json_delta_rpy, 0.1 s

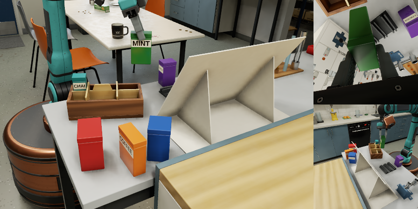R 625 -304 1092, 34 13 -93, -37 93 0, 34. Base. Camera 951 -1110 1334, -27 83 -49, 94 33 3

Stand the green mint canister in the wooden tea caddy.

{"arm": {"position": {"x": -4.0, "y": -4.1, "z": -7.6}, "rotation": {"roll": 0.0, "pitch": 0.0, "yaw": 0.2}, "grip": 0.00}}
